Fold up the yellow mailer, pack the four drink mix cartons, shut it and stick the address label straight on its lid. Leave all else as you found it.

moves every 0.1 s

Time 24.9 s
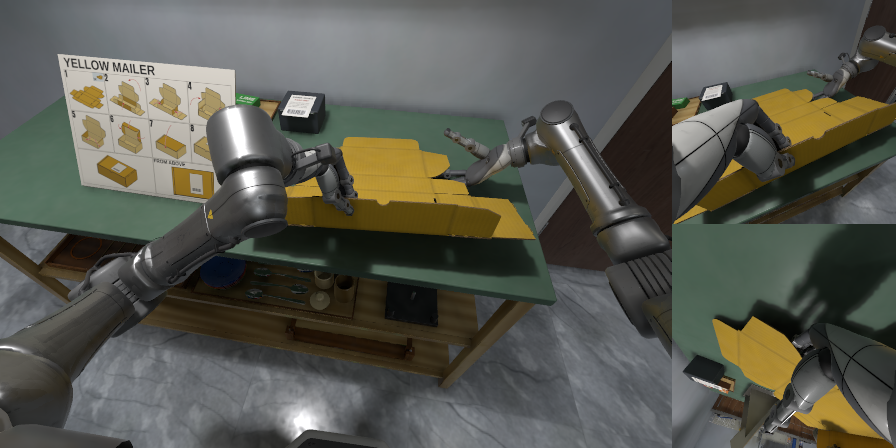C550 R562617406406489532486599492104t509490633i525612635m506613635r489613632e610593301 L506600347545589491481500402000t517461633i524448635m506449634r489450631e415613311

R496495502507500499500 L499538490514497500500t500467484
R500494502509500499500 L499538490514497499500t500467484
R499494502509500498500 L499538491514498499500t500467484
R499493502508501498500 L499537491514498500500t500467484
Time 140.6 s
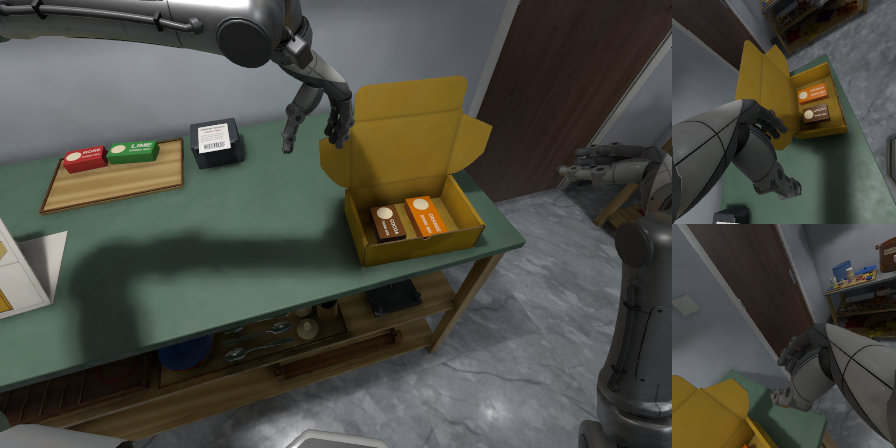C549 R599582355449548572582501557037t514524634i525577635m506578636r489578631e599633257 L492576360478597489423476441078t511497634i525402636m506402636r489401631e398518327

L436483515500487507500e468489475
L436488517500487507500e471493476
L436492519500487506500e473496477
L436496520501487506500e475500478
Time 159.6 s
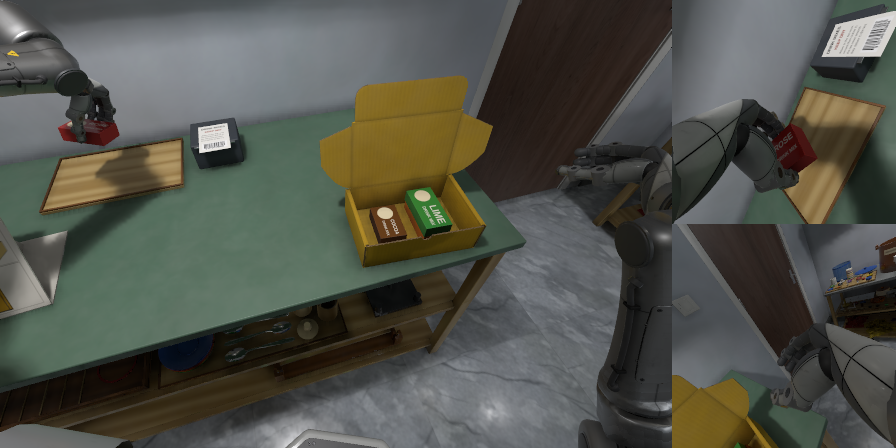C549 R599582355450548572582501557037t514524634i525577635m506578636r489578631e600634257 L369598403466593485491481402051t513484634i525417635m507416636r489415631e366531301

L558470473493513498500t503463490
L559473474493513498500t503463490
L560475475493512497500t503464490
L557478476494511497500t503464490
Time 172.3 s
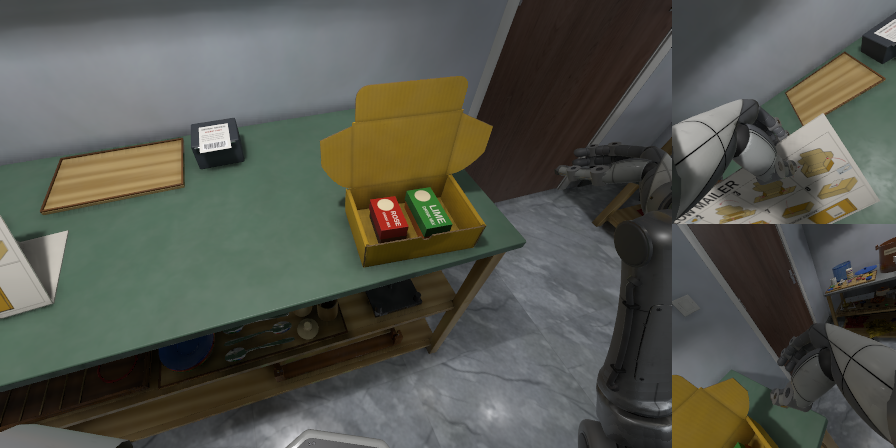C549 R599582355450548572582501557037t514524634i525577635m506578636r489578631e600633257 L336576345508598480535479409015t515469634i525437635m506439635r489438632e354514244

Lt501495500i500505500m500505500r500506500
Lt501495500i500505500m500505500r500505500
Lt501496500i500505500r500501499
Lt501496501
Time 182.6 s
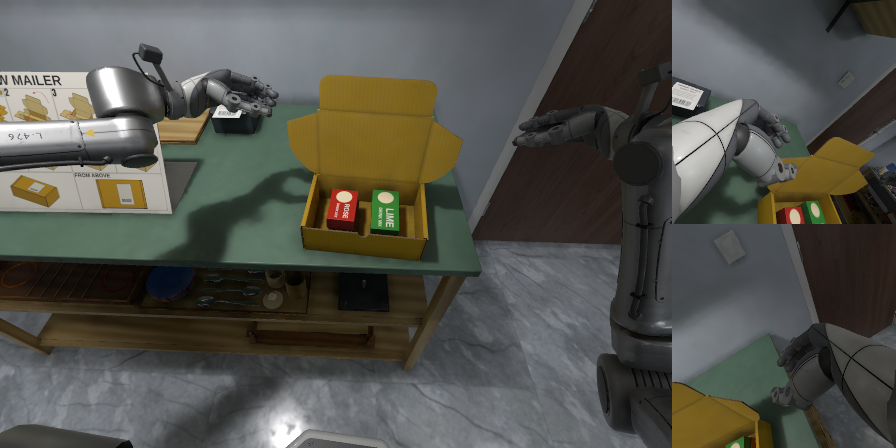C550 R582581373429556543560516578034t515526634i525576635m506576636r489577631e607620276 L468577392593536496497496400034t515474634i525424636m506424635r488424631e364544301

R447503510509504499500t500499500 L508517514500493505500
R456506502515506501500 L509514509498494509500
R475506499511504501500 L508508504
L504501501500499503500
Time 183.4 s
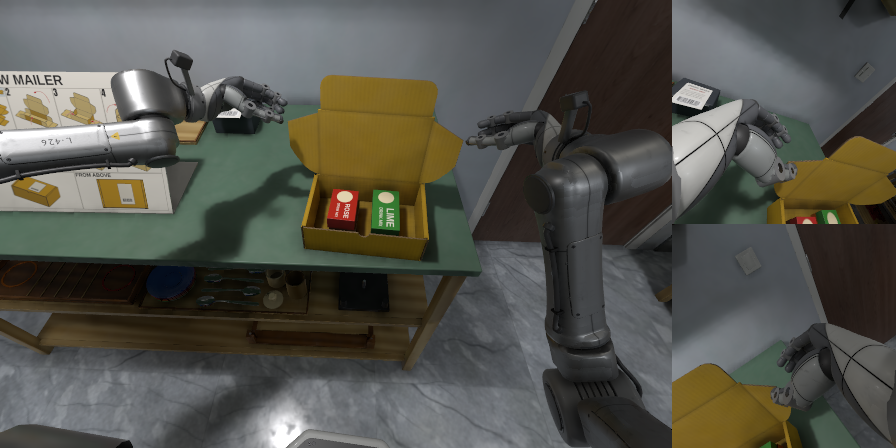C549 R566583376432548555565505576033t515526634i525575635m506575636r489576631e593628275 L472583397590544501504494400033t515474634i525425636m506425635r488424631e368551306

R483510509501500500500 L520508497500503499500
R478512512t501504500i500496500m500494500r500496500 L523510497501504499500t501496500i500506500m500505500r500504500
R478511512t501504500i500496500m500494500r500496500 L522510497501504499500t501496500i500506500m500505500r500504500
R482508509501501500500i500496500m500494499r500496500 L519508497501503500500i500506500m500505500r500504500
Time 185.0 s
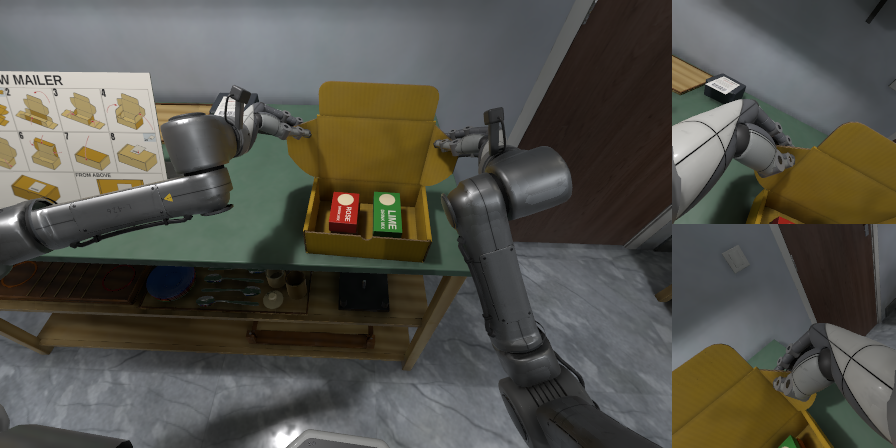C549 R553589379445547568580506560000t517541634i525557634m507558636r489559631e579632275 L484589388581547535542494410000t517460634i524446635m506443635r488439632e377581307

R490502486501518503500t501514496i499494498m500494498e496502499 L514501476500463497500t501486495m500505497e554552519
R488503485502521505500t501512496e494500502 L516501476500462495500t501487496m500505498e575565517
R486504486502522507500t500511496i498493497m499493497e492498506 L518502478500465494500t501487496i498508497r501504498e589569508
R484505488502522508500t500511496e488496511 L517504482499469492500t501487496e590561498
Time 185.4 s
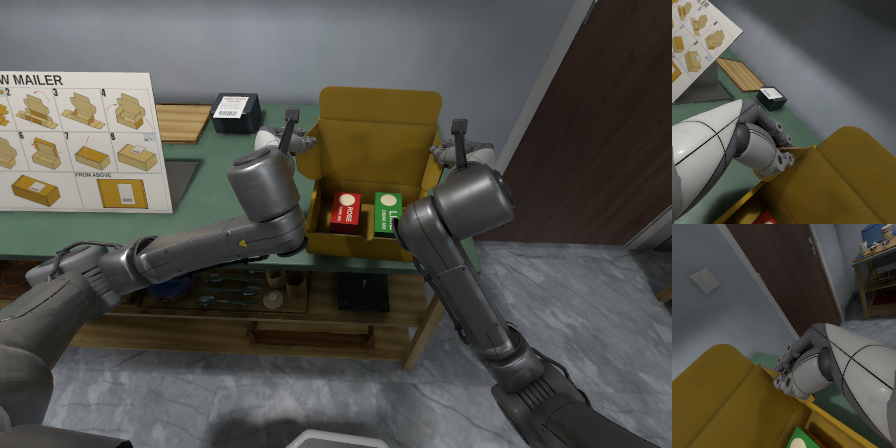C549 R549590373466541584594511533000t517543634i524558635m507558636r489558631e577633276 L487590381556542572582489443000t517459634i525446635m507443635r489440632e403606312

R484505488502521509500t500511496e479498510 L516505484499474491500t501487496e581548490
R487507487502514509500t500511496e479503499 L512507484500484491500t501487496r500502499e555536482
R490510486503506508500t500511496i499492497r500497499e488509487 L507509484502494492500t501487496e529529475
R492512485504501506500t500511496 L504511484503499493500t501486495e515527470
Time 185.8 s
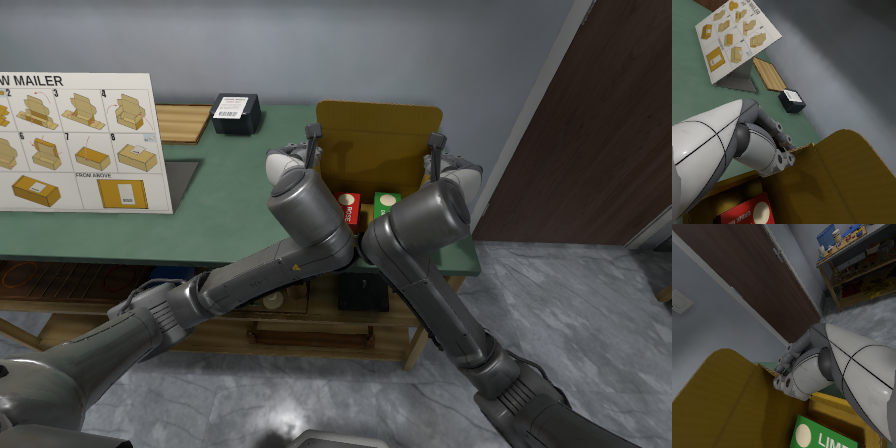C549 R546592369478534591597520516001t517542634i524558635m507560637r489559632e570634276 L489592375545535582589479460000t517459634i525445636m507442636r489441631e426623305

R493514485504499505500t500511496m499490495 L503514484504500494500t501486495r499500500e510526467
R494517484504497504500t500511496i499494498m499489495 L502516484504501496500e506525464
R494519484504497503500t500512496 L502518484503502497500e503523461
R495519486502498501500t500512496i499493498 L501519485502502499500e504520463
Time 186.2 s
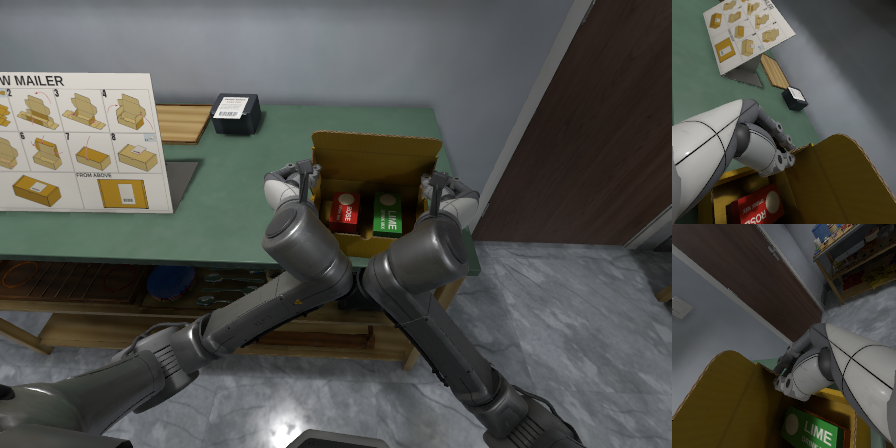C549 R545598361476526594596523518002t517541634i525558635m506560637r489558632e572639265 L488598368547526584588475459000t517460634i526445636m507441636r488439632e429634290

R495520488500498499500t500512496i498493497 L501520487502501502500e505517465
R496520490500499497500t500512496 L501521489501500504500e505514469
R497519491500499496500t500512496 L502520490501500504500e499509476
R498518491499500495500t500512496 L502519491501501505500e494505483
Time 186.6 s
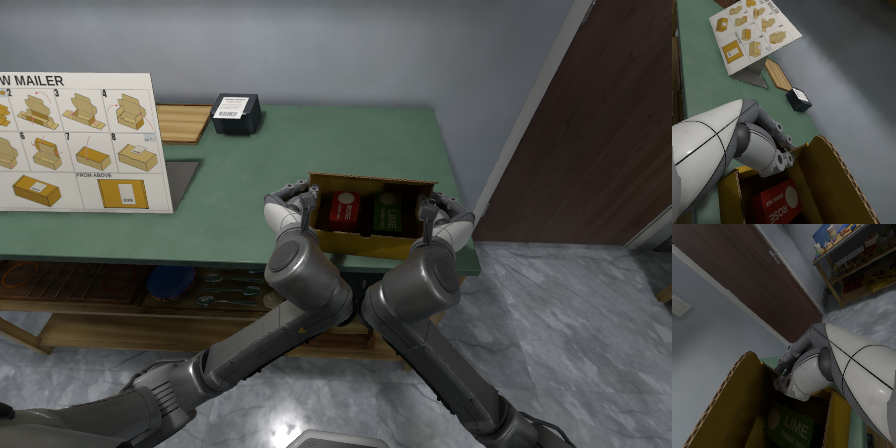C549 R544606356478526594597518518001t517541634i524558635m506558636r489556631e575641256 L488605363545526586589481459000t517459634i526445636m507442636r488440632e430639277

R498516492499500495500t500512496 L501517493501501505500t502486495m499507496r501501500e491503489
R498511496t500512496m500492496 L501512496t502486495r501502499
Rt500512496 L502505499500501502500
Rt500512496
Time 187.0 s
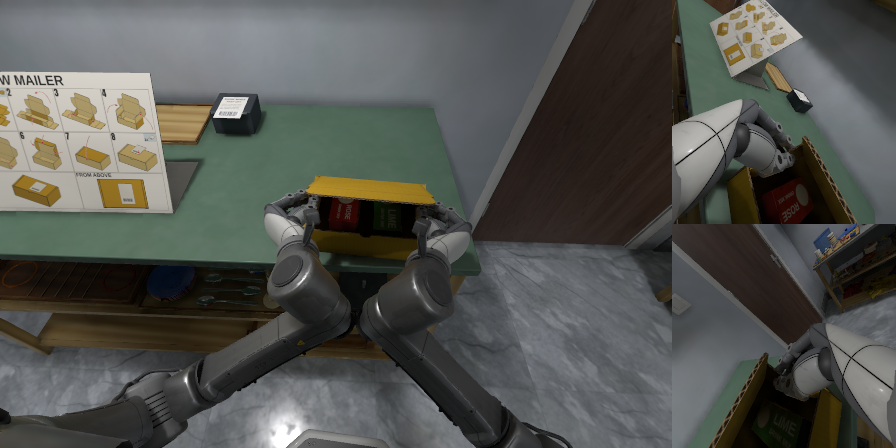C549 R544609355479527594597515517000t517541634i524558634m506558636r489556631e577642252 L487609361543527586590485459000t517460634i526445636m507443635r489441631e427640273

Rt500512496i500494498 Lt502486495m499505498
Rt500509497i500496499m500494497 Lt501489497i498507498m499504499
Rt500503499i500499500m500498499 Lt500496499i499502499m500501499
Rt500499500i499500500m500501500 Lt500501500i500500499m501500500r500499500
Ri499500500r500501500 Li501497501
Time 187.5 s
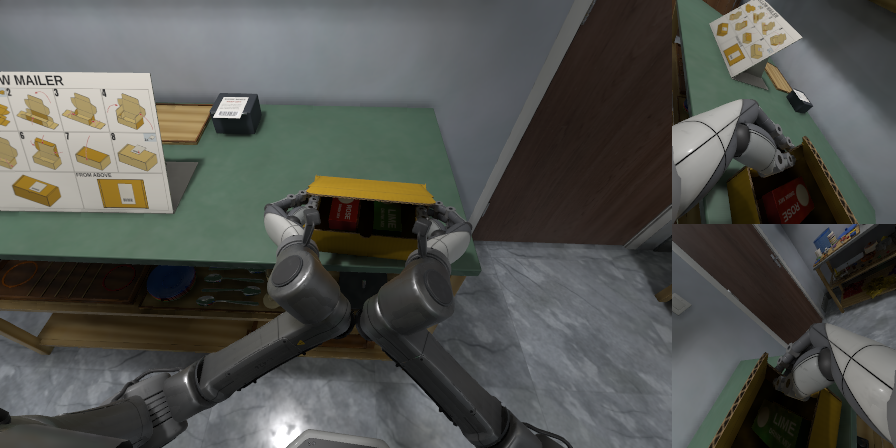C549 R544609355479528594597515517002t517541634i525559635m506559637r489556631e577642252 L487609361543527586590485459001t517461635i525445636m507442635r489442631e427640273

Rt500499500i499501500m500501500r500502500 Li500498500m500499500r500498500
Rt500499500r500502500 Lt500500499i500497500m500498499r500498500
Rt500497500i500503499m500503499r500504500 L502500500t500503499i500497499m500496499r500496500
Rt499493500i500507499m499509499r500509500 Lt499506500i501489500m500491500r500493500
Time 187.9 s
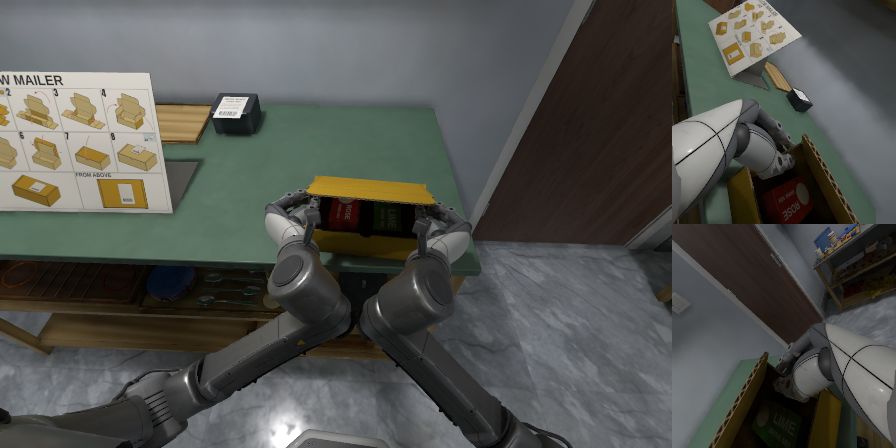C549 R544609355479528594597515518006t517539634i524561635m506561636r489558631e577642252 L488609361544528586590485459005t517462634i526441636m507440635r489439631e427640273

Rt498490500i501513499m499515499r500509500 Lt498509500i500486498m499488500r500490501
Rt498489500i501514500m500516498r500515500 Lt498509501i499486499r500490501
Rt498489500i501512501m500514498 Lt499505500i499494499r500494500
Rt498489500i500510501m501509500r500512500 Li499499501r500498500
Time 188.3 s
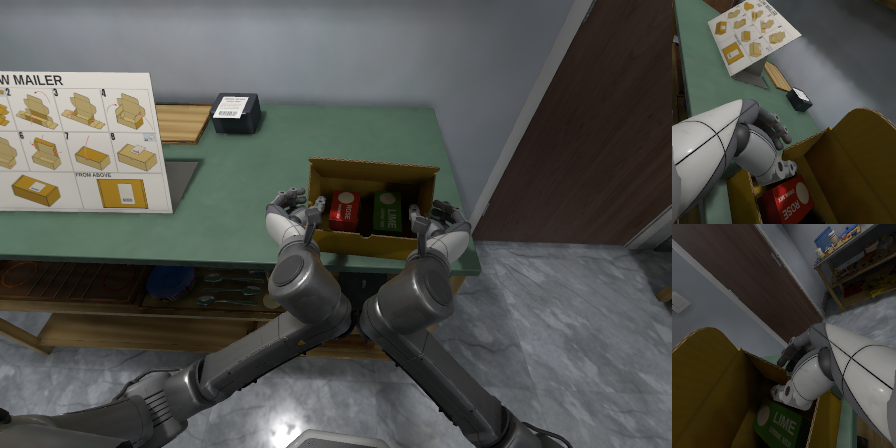C549 R544609355479528594597515518034t515527634i525576635m506579634r489574631e577642252 L488609361544528585590485458028t515472634i525427635m506428635r489427631e427640273

Rt498488500i500510501m500507501r500512500 Lt500499500
Rt498488500i500510500m500507501r500512500
Rt498489500i500511500m500509500r500512500
Rt498489500i500511500m500510500r500511500
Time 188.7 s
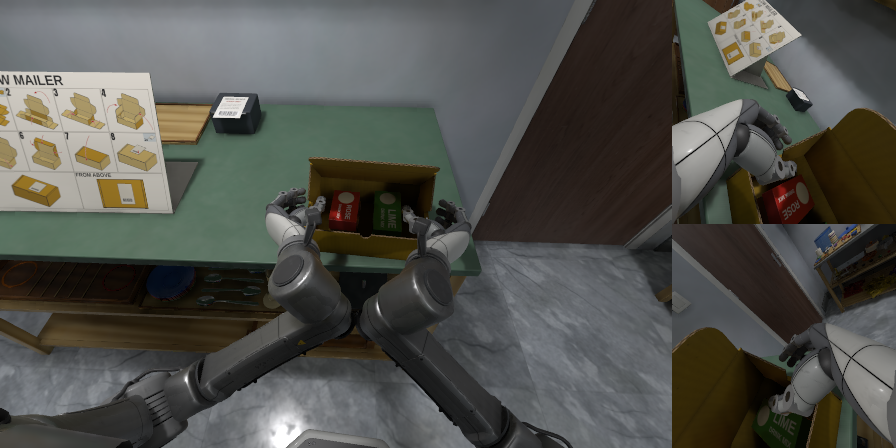C549 R544609355479528594597515518060t512512634i525589635m506589635r489589631e577642252 L488609361544528585590485458027t515471634i525428636m506428635r489427631e427640273

Rt498489499i500511500m500510500r500511500
Rt498489499i500511500m500511500r500511500
Rt498489500i500511500m500511500r500511500
Rt498489500i500507501m500511500r500510500
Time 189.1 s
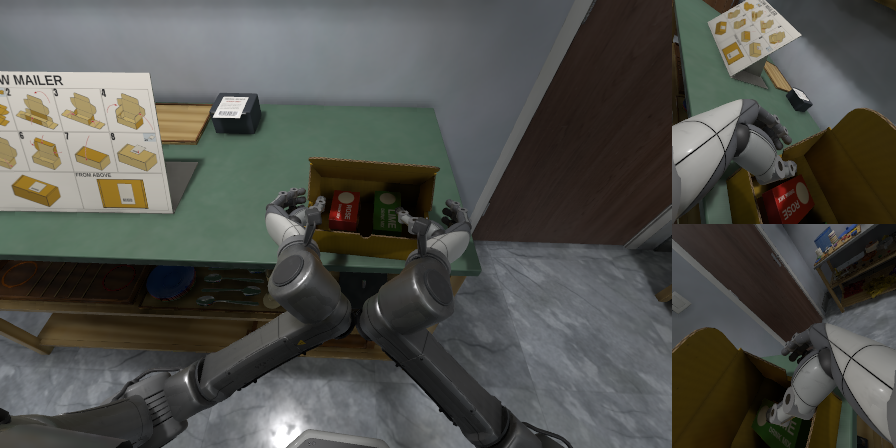C549 R544609355479528594597515518089t510498634i525604635m506602635r489603631e577642252 L488609361544528585590485458027t515471634i525428636m506428635r489427631e427640273

Rt499491499i500505500m500510500r500508500
Ri500505499r500507500
hold
hold
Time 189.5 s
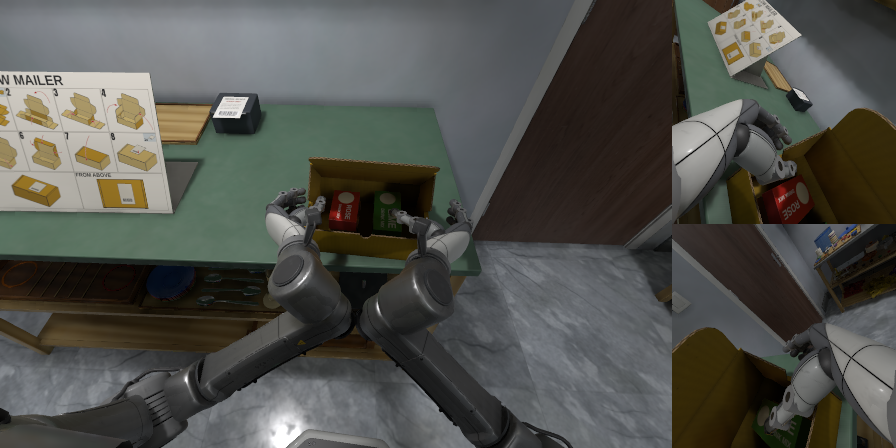C549 R544610355479528594597515518104t509490633i525611635m506612635r489613631e577642252 L488609361544528585590485458027t515471634i525428636m506428635r489427631e427640273

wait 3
R501499498 L499499498
R501498495 L498498496
R503496489499498500500 L496496490
R504494483498496500500 L493495484
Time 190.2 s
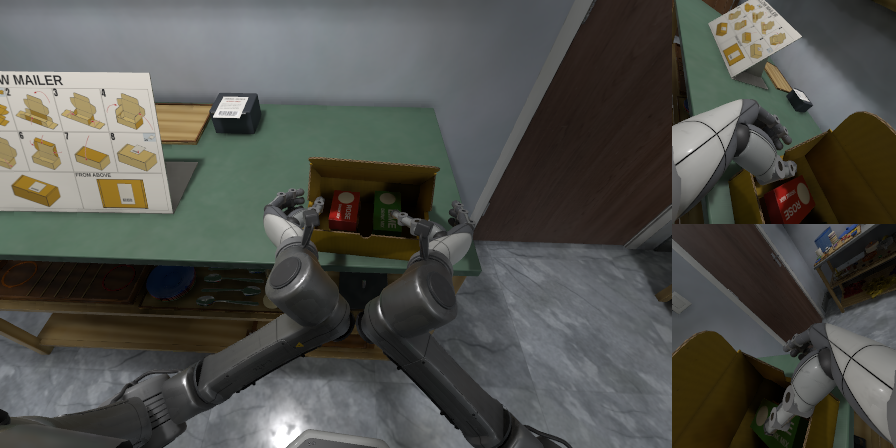C549 R544609352477529593597515519104t509490633i525612635m506612635r489613631e577642250 L487608359544528585590485458027t515471634i525428636m506428635r489427631e427640272

R506492477496493500500 L489493478e492502489
R511492477494490501500 L490492476501501500500e489501488
R533498495493485500500e550488487 L502496481506506500500e481499488
R554504516493481500500e578474487 L516500489512511500500e474495491
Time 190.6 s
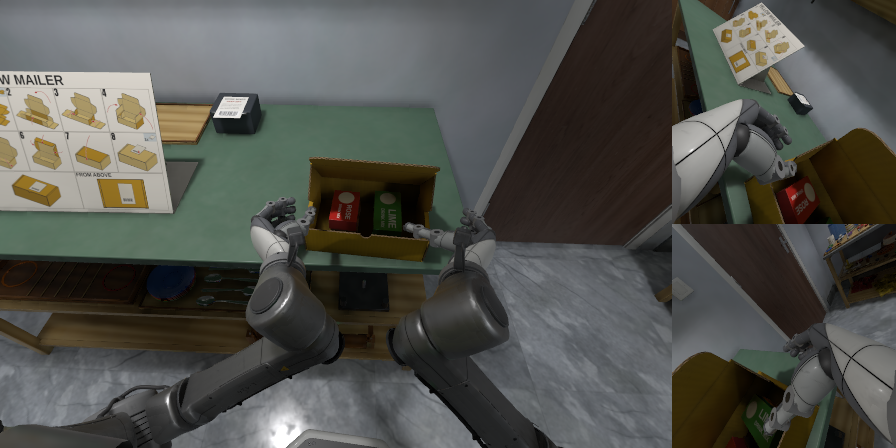C549 R551607346464536586593517532104t509489633i525612635m506612635r489613631e589641245 L485606351547525585588487455027t515471634i525428636m506428635r489427631e422641267

R564506529492479500500e589460491 L523502494514514499500e473494495
R564504535490479499500e588448499 L524502496513514499500e478494498
R557498542487478498500e581435518 L523501498512511499500e491498496
R547491551484478498500e568424539 L523501500511509498500e503502493
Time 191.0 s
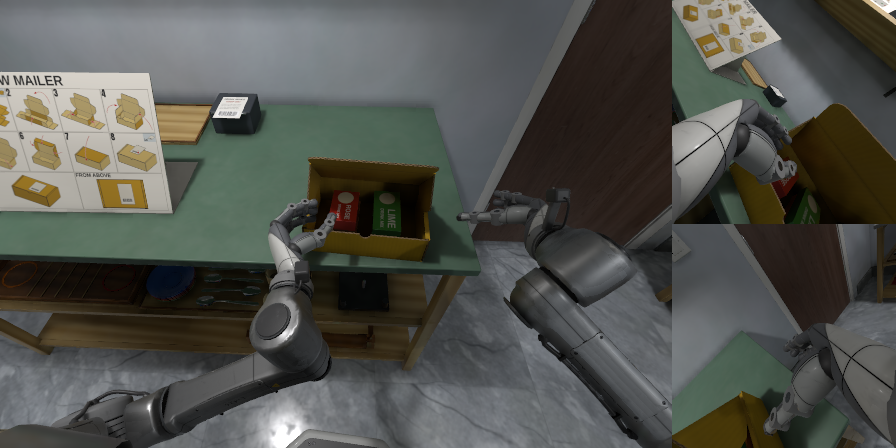C549 R574610360439548563578524557104t509489633i525612635m506612635r489613631e625619245 L495606349562509578579497438027t515471634i525428636m506428635r489428631e413639265

R524481558479479498500e545422566 L523500505509505497500
R498471559476481499500 L522499509506502497500
R471467549476483500500 L521498512504500497500
R452466536478484501500 L520496512504499497500
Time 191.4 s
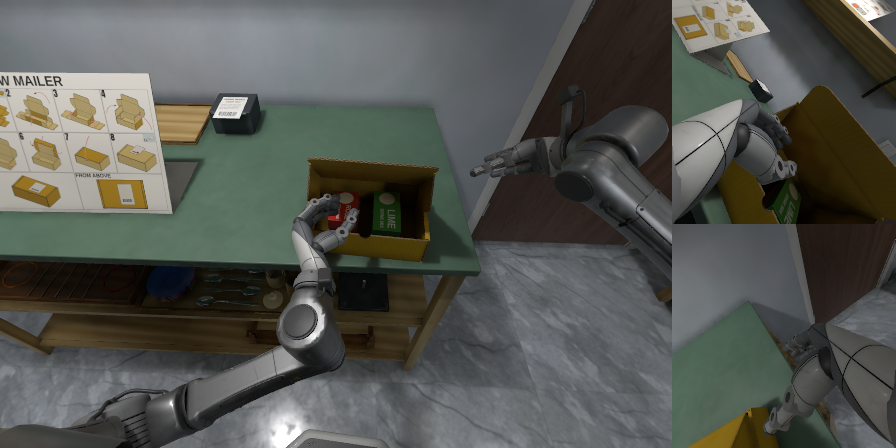C549 R577604380426561530561542567104t509489633i525612635m506612635r489613631e634591276 L504606352565500576576500435027t515471634i525428636m506428635r489428631e420641266

R441468523480484502500 L517493510503499497500
R437472515482483502500 L515491509502500498500
R434475507484481503500 L513490509502500499500
R434478500485478504500 L511489509501499499500
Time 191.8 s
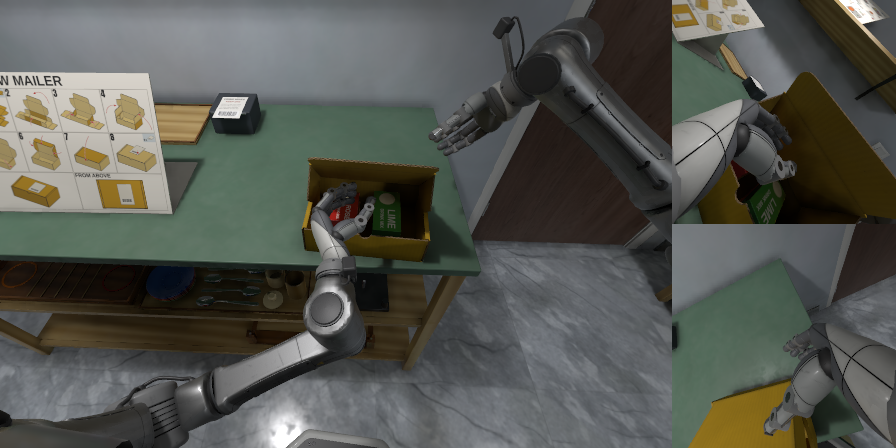C549 R548591388421560487539566564104t509489633i525612635m506612635r489613631e618577304 L512602357564494577577500436027t515471634i525428636m506428635r489428631e429641271

R434481493486474504500 L509488508e513497514
R436484488487471504500 L507488507e509497514
R445488485490472504500 L503492504
R458491485492477503500 L500496500
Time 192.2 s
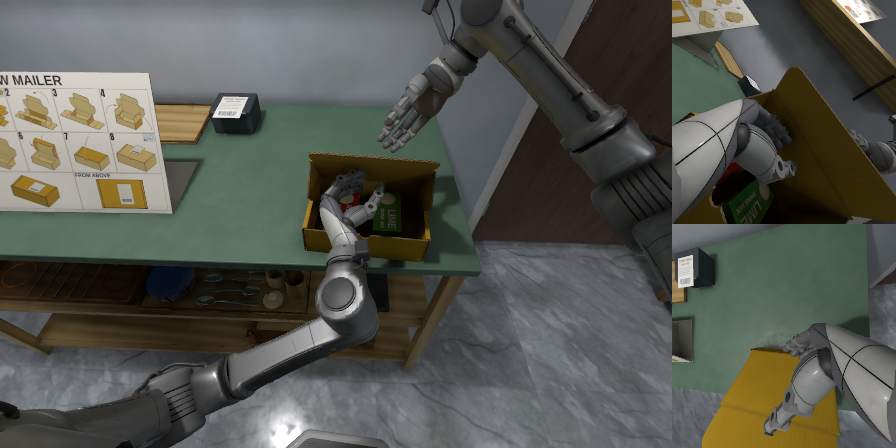C550 R522584381431548446509580560104t509489633i525612635m506612635r489613631e597568319 L516598360563493577577500437027t515471634i525428636m506428635r489428631e434640275

R476494490496486502500 L500498498
hold
hold
hold
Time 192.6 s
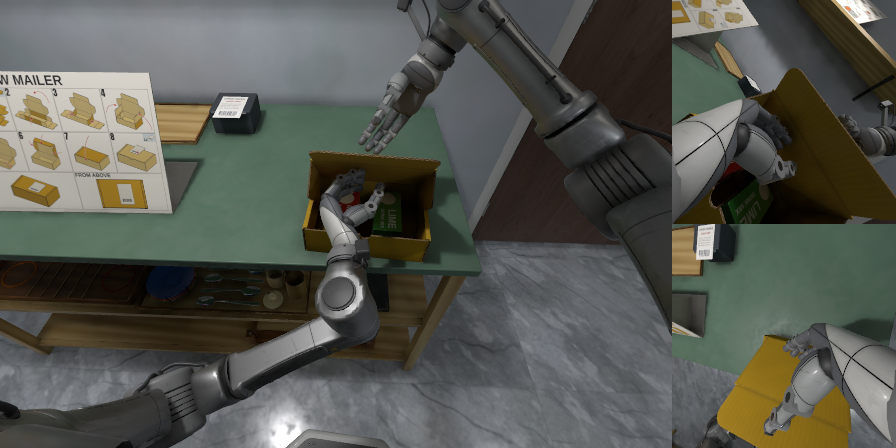C549 R517582379438545436500582557104t509489633i525612635m506612635r489613631e591566322 L516598360563493577577500437027t515471634i525428636m506428635r489428631e434640275

R499504491 L503495503
R498508483 L506491506
R500508482 L507491506
R500506485 L505493505
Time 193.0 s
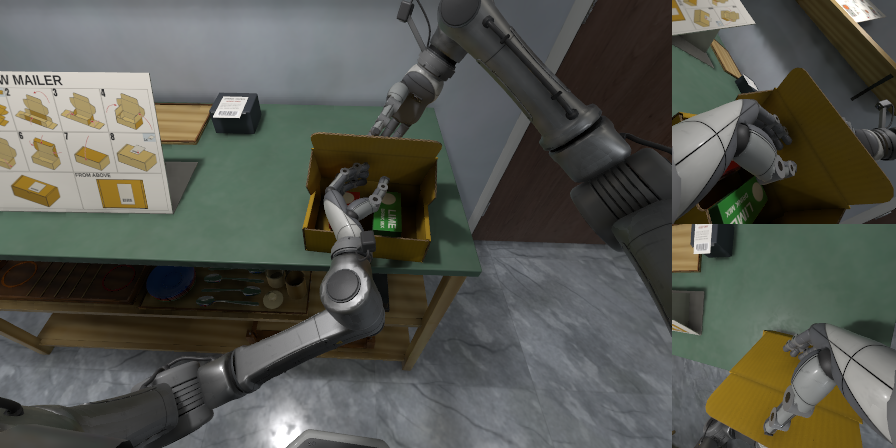C549 R516585374438545436500582558104t509489633i525612635m506612635r489613631e594570320 L518596362563493577577500437027t515471634i525428636m506428635r489428631e437639278

R498505487504497498500 L502495504
R496503488509495495500 L500496503
R495505488511493494500r498499501 L500496502
R495506488511493494500t500501500 L501496502i501495501
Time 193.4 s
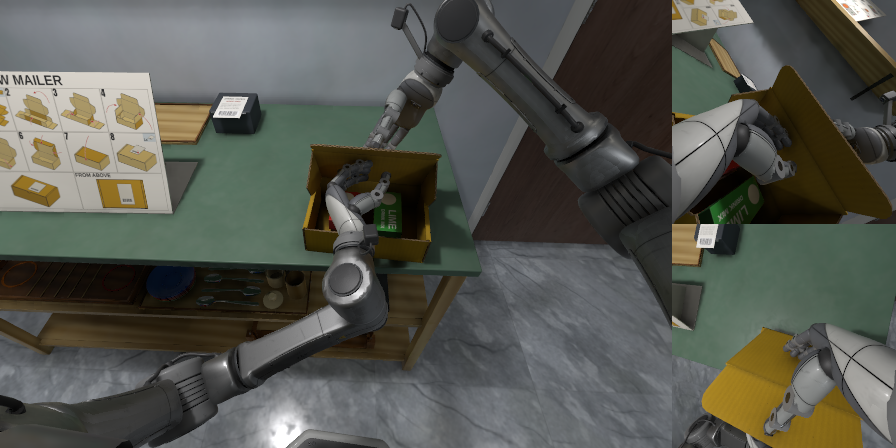C549 R516587370443554438502576565104t509489632i525612635m506612635r490614631e597571318 L518595363563494577578500437024t515471634i524433634m506428635r489428631e438639279

R495507490510493494500r498499501 L501497502i502493502
R495508492509492493500t500502501r498498501 Li502491503
R495510494508493493500 Li503489503
R496511495506494493500t500503501r498498500 Li503488503
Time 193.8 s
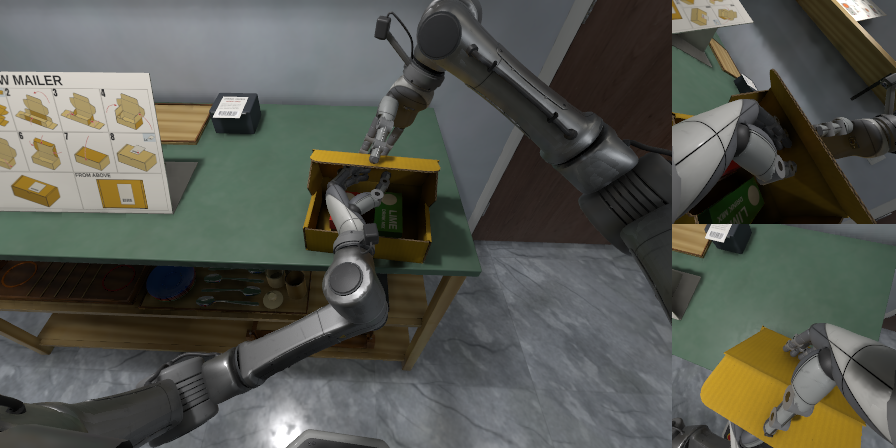C549 R515590368457569442501565576104t509488632i525612635m507613635r489613632e597570319 L518595364563494577578499437023t515471634i524435634m506428635r489428631e438639279

R497512496505494493500r498499500 Li503486503
R497512497504494492500 Li503485503
R497513498503494492500t501505501 Li503484503
R497512498502494493500t501506501m499498501 Li504483503
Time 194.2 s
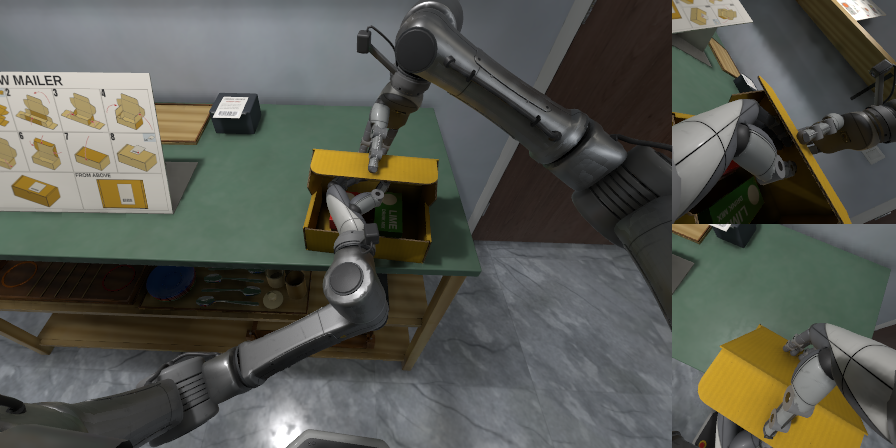C549 R515593368469577444501560580104t508487632i525612635m507614634r488613631e594568321 L518595364563494577577500437024t515471634i524433634m506428635r489428631e438639279

R498509498501496496500t501507502 Li504483503
Rt501508502m499497502 Li504483503
Rm499496502r501500500 Li503483503
Rt501506501 Li503483503
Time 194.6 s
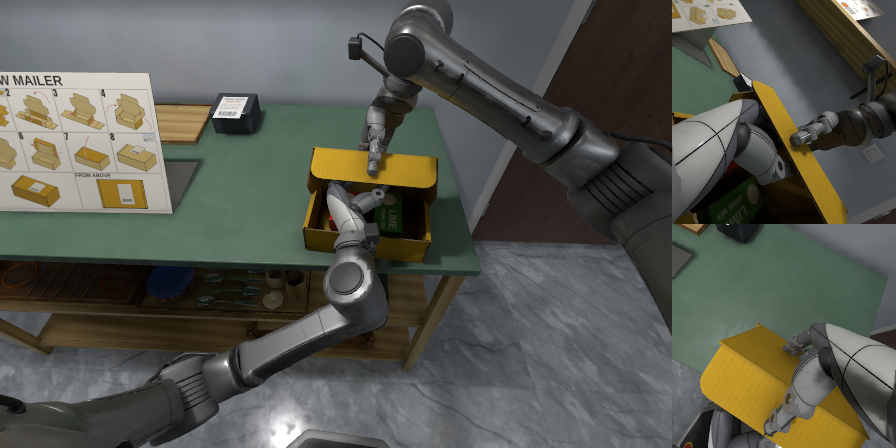C549 R515595369475580445501557582104t509489632i525612635m507615635r487613631e592567321 L519594364563494577577500437025t515471634i525430635m506428635r489428631e438639279

Rm498495502 Li503483503
Rm498494502r501501500 Li503483502
Li502483502
R499506496m498493502
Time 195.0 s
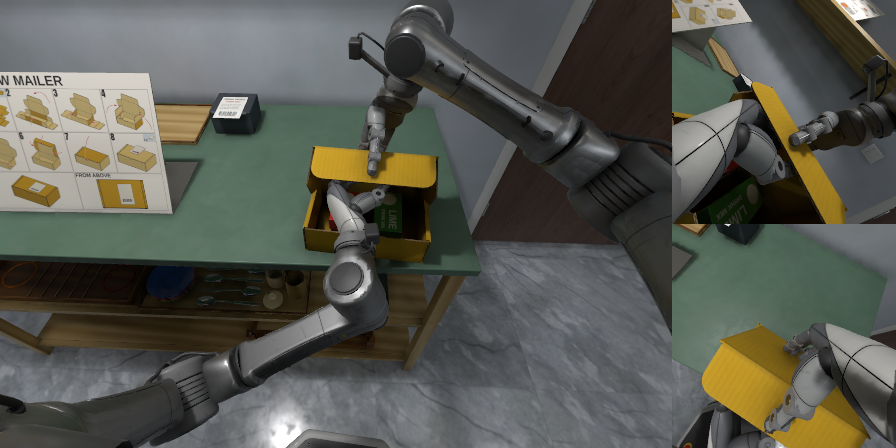C549 R515595369475580445501557582104t509491633i525612635m507616635r489614631e592567321 L519594364563493577577500436026t515471634i525429636m506428635r489428631e438639279

Rm498492502
hold
Rm498491501
Li502483501
Rm498490501
Rm498490502 Li502483501
Rm498489502
Li502484502
Rm498488502
hold
Rm497487503
R499505496499500500500t501507503i500496501m498490502r500498500 L497499501
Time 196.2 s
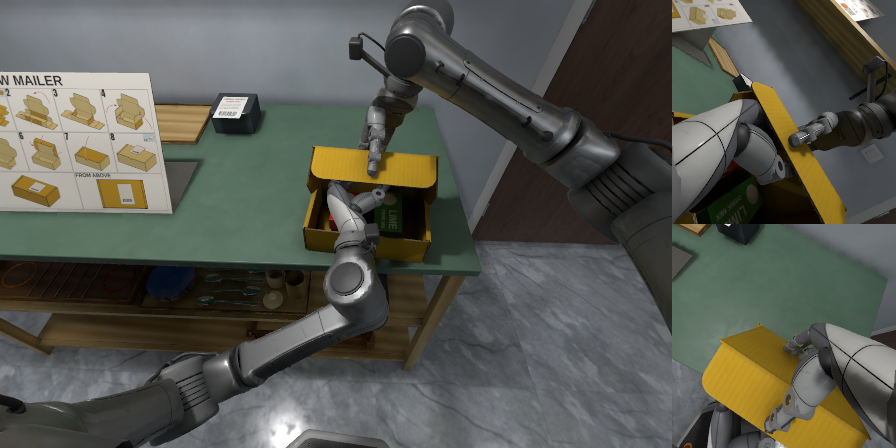C549 R515595369475580445500557582104t509491633i525612635m507615635r489614631e593568321 L519594364563493577577500436027t515471634i525427635m506428635r489428631e438639279

R500502498503501499500t501505502i500492501m499491501r500495500 L494504497500500500500i502485503
R502499500507502499500t501504501i500490500m500489500r500491500 L490511491
R502497500508501499500t500501500i500489500m500489500r500490500 L487518485500501500500e479503487
R501497499507500499500t500500501i500490500m500490500r500489500 L485522481500502501500i500503500
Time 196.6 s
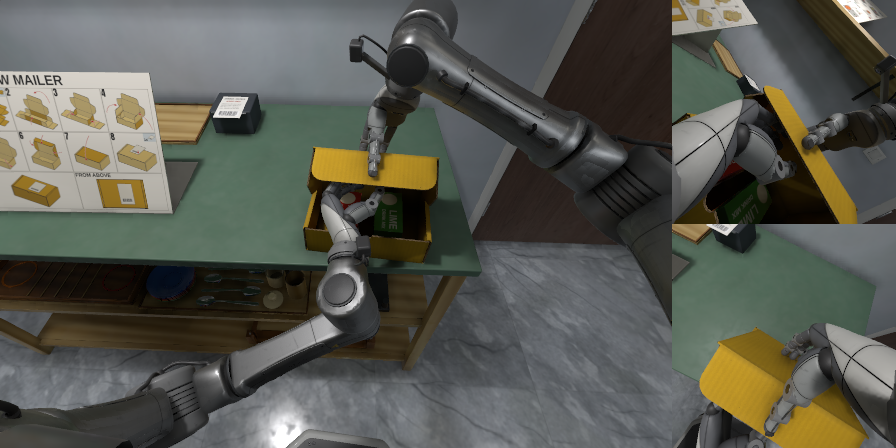C549 R515594369475584451502551586098t509490632i525603635m506605635r489607631e595568320 L516598361563493577577500436034t515471634i527413638m506428635r489428631e433640275

R500498498505499499500i500490500m500490500r500490500 L477519478498502502500i498513498
R501499497505499499500i500495500m500489500r500489500 L469514477496503503500i498514498e466503469
R501498497506500499500i500495500m500495500r500495500 L462508476494504505500i499509498e464501462
R501498496506500499500i500496500m500495500r500495500 L458504478494504507500e459496467
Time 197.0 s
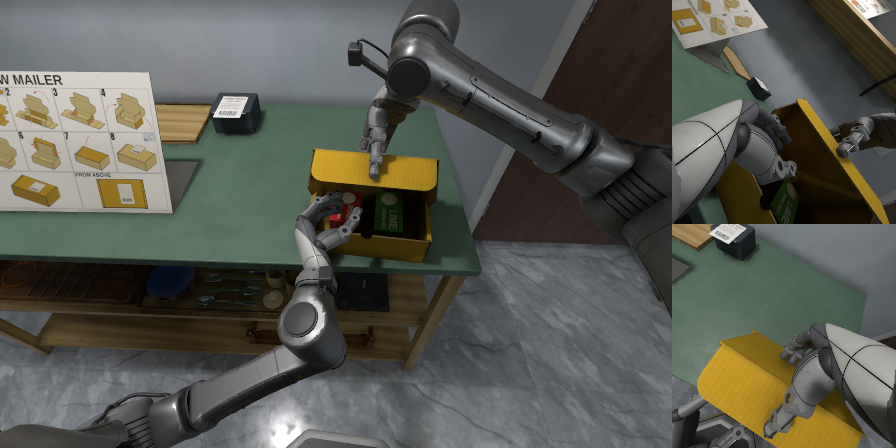C549 R515593369477588459503543590089t508487632i525592635m506592635r489592631e597568320 L503606351567501574574500433027t515471634i525427636m506428635r489428631e419641262

R501498496506499499500t501514504m500499500r500495500 L453499487493504507500e451487482
R501498497506499499500t501514503 L449496497492504508500e444479496
R501498498507499498500t501514503i500497500m500499500r500496500 L448495502491504509500e441471502
R501497498508499498500t501511502 L450496507491504510500e440464506
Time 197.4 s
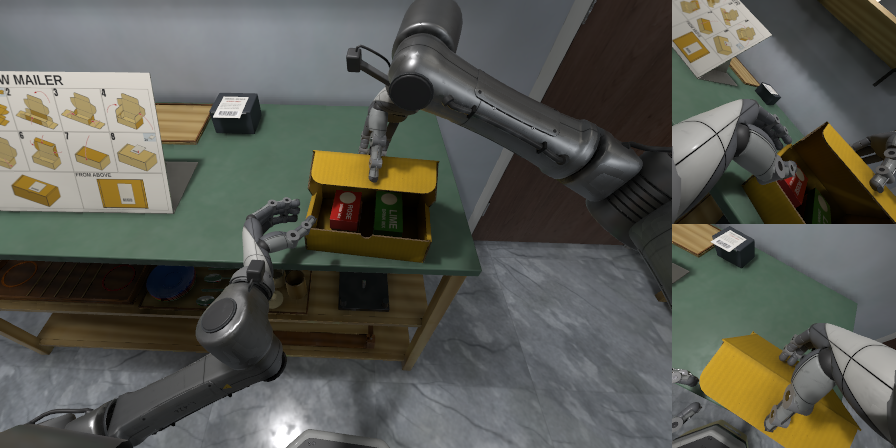C549 R516593368479591465503536593081t509493634i525589635m506591635r489588631e599568319 L485606348571515569570500428027t515471634i525428635m506428635r489428631e395633258

R501497497509500499500t500509501 L465504526492508517500e447456529
R501497496509500500500t500509501m500499500 L483514547492512525500e458449555
R502498497509500500500t500508501i500499500r500499500 L497514560491517529500e468439573
R502498497509500499500t500507501 L504507561491521530500e477429578
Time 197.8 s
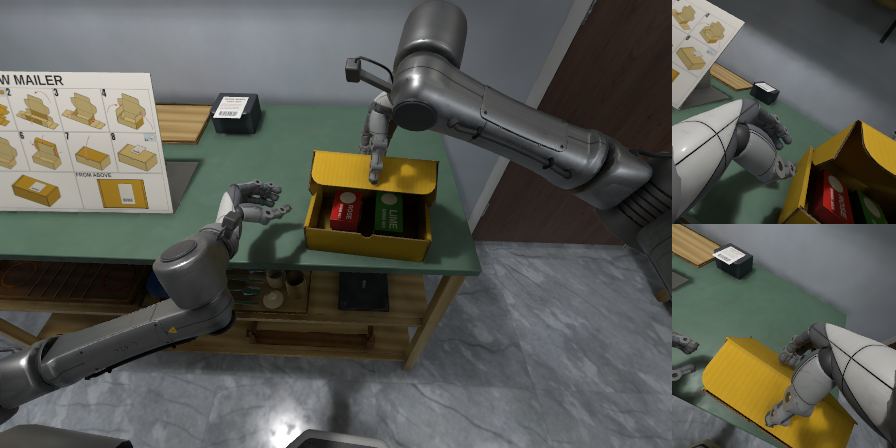C549 R516591367481596478503523597074t510497634i525586635m506589635r489586631e601569318 L473611365571548551553510416027t515471634i525428635m506428635r489428631e376611277

R501498496509500499500t500507501 L510499557491524529500e488422577
R501498496508499500500t500506501 L516492552491527528500
Rt500506501 L523487546492529526500
R502500499502500500500t500505501 L528486541492531523500
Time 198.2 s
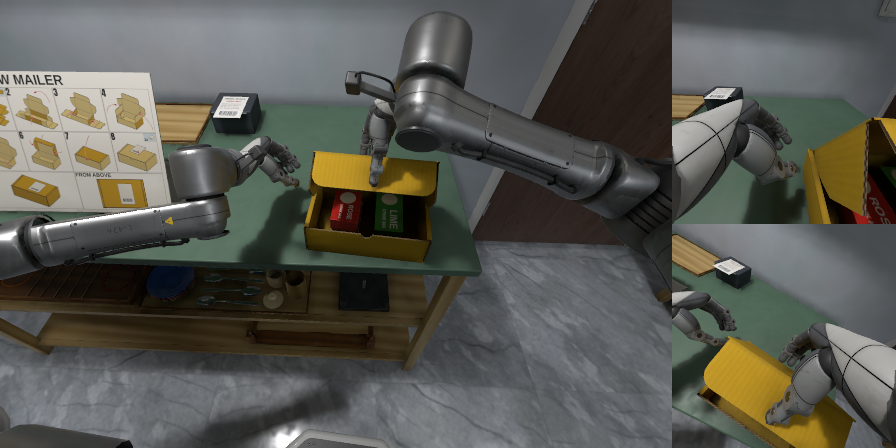C549 R516590366482597488502513599072t510499635i525585635m506589635r489585631e603570316 L479612386559579517512512401027t515471634i525428635m506428635r489428631e375579307

Rt500505501 L533487536493533521500
Rt500505501 L537488530495534519500
Rt500505500 L542492522497535516500
Rt500505500 L545498516499537513500
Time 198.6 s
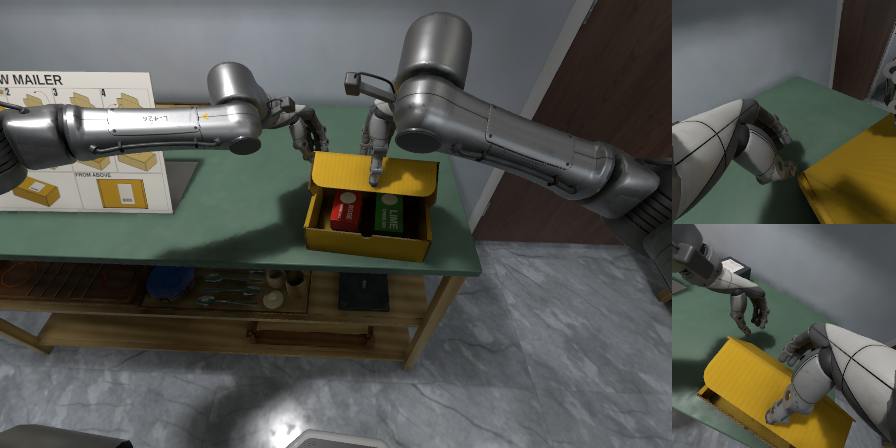C549 R516590366482598488502513599072t510500635i525585635m506589635r489585631e603570316 L492609397535592485461500408027t515471634i525428635m506428635r489428631e393552328

Rt500504500 L547509507501538510500
Rt500506501i500498500m500498500r500498500 L547518499503537506500
Rt500506501m500497500r500497500 L542526492505533503500
Rt500506501 L534529487507528500500
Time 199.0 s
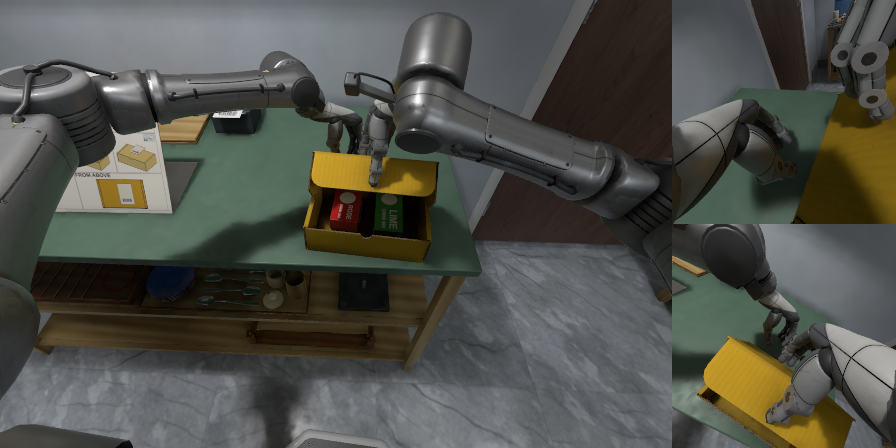C550 R516591366482598488502513599070t510500635i525584635m506588635r489584631e602570316 L510616398515596475419497441027t515471634i525428635m506428635r489428631e416553339

Rt500506500 L520519486505517499500
Rt500506500 L506507488
Rt500506500 L499500491
Rt500507500i500498499m500498499r500498500 L498499493
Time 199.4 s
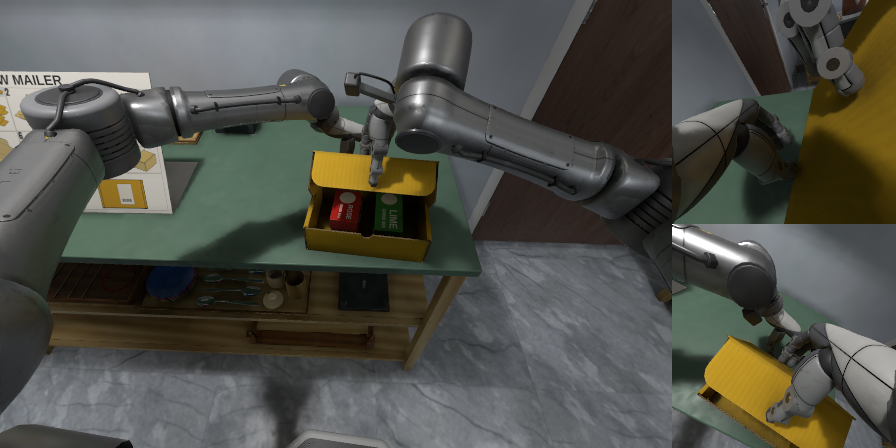C549 R516590366482598488502513599068t510501634i525584635m506586635r489583631e603570316 L515622393512597477411500454027t515471634i525428635m506428635r489428631e419558339

Rt500507500
Rt500507501i500498500r500498500
Rt500507500 Lt500501500
Rt500507500
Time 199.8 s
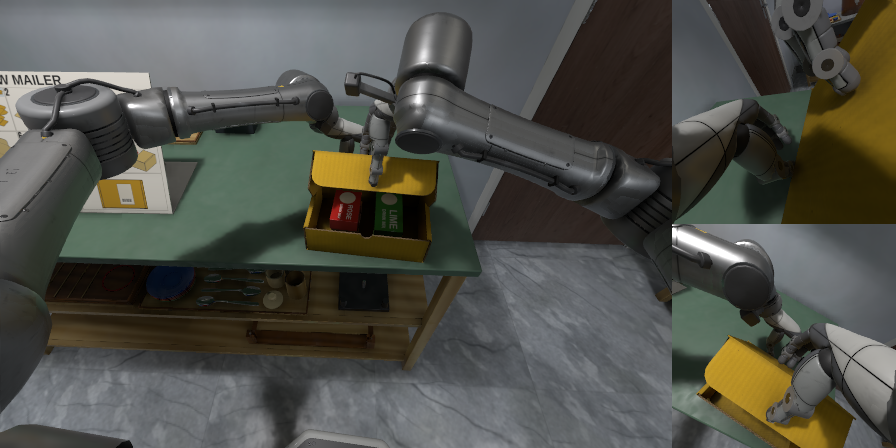C550 R516591366482598488502513599065t511502634i525581635m506585635r489580631e603570316 L515622393512597477411500454026t515470634i525428635m506428635r489428631e419557339

Rt500507500 Lt500502500
Rt500507501
R500501500t500507501
R499507499500500498500t500507501
R499515497500500497500t500506501
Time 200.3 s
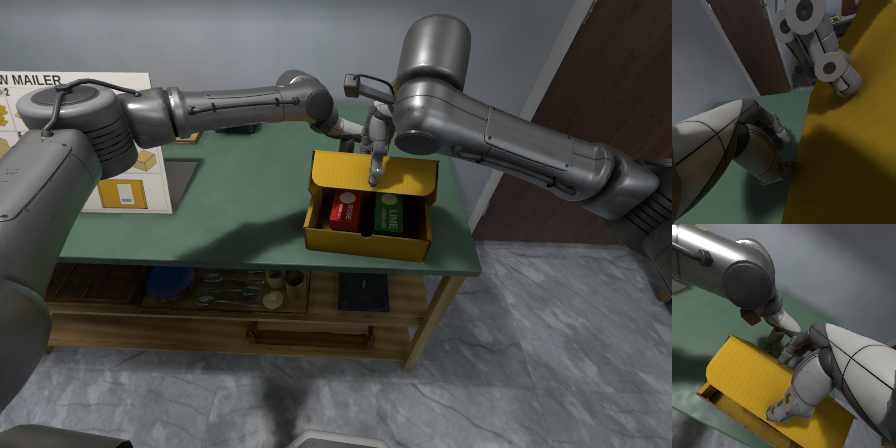C550 R516592366483598488502513599064t511503634i525581635m506585635r489580631e602570316 L515622393512597477411500454026t515470634i525428635m506428635r489428631e419557339

R499518493505501499500t500505500 Lt500502500
R499519489511501502500t500506500
R499518487515500504500t500507500
R500519487517500504500t500508501r500499500 Lt499503501
